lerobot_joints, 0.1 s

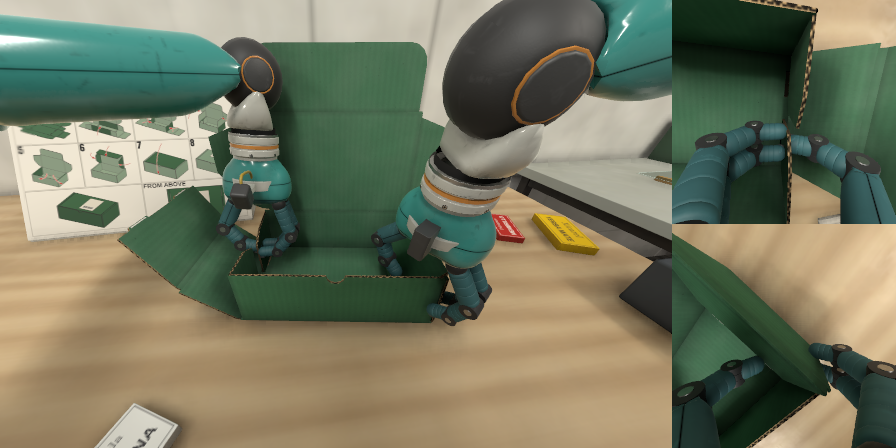R joints 83 49 -88 117 63 -73 -132, 398 -102 42, 19 0 -98, -71 -69 -14, 46, tips 0 -29 135, 12 33 138, -12 35 138. L joints 71 34 -61 82 73 -97 -31, 469 116 39, -14 8 -99, -2 100 8, 0, tips 0 10 128, 12 -5 130, -12 -6 129. Torso joints 476. Base. Head 0 33. Camera 195 0 270, 84 0 -54, 0 -100 0
{"right_j1.pos": 82.8, "right_j2.pos": 48.6, "right_j3.pos": -88.3, "right_j4.pos": 117.4, "right_j5.pos": 63.3, "right_j6.pos": -73.2, "right_j7.pos": -132.1, "right_grip.pos": 36, "right_thumb_x.pos": 0.0, "right_thumb_y.pos": -29.1, "right_thumb_z.pos": 134.9, "right_index_x.pos": 11.5, "right_index_y.pos": 33.0, "right_index_z.pos": 137.8, "right_middle_x.pos": -11.5, "right_middle_y.pos": 34.9, "right_middle_z.pos": 138.2, "left_j1.pos": 70.7, "left_j2.pos": 34.5, "left_j3.pos": -61.0, "left_j4.pos": 81.6, "left_j5.pos": 72.9, "left_j6.pos": -97.2, "left_j7.pos": -30.8, "left_grip.pos": 0, "left_thumb_x.pos": 0.0, "left_thumb_y.pos": 9.7, "left_thumb_z.pos": 128.0, "left_index_x.pos": 11.5, "left_index_y.pos": -5.4, "left_index_z.pos": 130.3, "left_middle_x.pos": -11.5, "left_middle_y.pos": -5.5, "left_middle_z.pos": 128.6, "t1.pos": 476.5, "forward.pos": 0.0, "left.pos": 0.0, "turn_left.pos": 0.0, "pan.pos": 0.0, "tilt.pos": 33.0}

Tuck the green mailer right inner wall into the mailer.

{"right_j1.pos": 82.2, "right_j2.pos": 48.4, "right_j3.pos": -88.9, "right_j4.pos": 117.6, "right_j5.pos": 60.9, "right_j6.pos": -72.9, "right_j7.pos": -131.2, "right_grip.pos": 22, "right_thumb_x.pos": 0.0, "right_thumb_y.pos": -24.9, "right_thumb_z.pos": 132.4, "right_index_x.pos": 11.5, "right_index_y.pos": 28.0, "right_index_z.pos": 136.8, "right_middle_x.pos": -11.5, "right_middle_y.pos": 27.0, "right_middle_z.pos": 136.3, "left_j1.pos": 70.4, "left_j2.pos": 33.9, "left_j3.pos": -61.6, "left_j4.pos": 80.1, "left_j5.pos": 72.7, "left_j6.pos": -96.9, "left_j7.pos": -31.5, "left_grip.pos": 0, "left_thumb_x.pos": 0.0, "left_thumb_y.pos": -8.8, "left_thumb_z.pos": 114.9, "left_index_x.pos": 11.5, "left_index_y.pos": 10.5, "left_index_z.pos": 119.5, "left_middle_x.pos": -11.5, "left_middle_y.pos": 10.3, "left_middle_z.pos": 120.7, "t1.pos": 475.5, "forward.pos": 0.1, "left.pos": 0.0, "turn_left.pos": 0.0, "pan.pos": 0.0, "tilt.pos": 33.0}
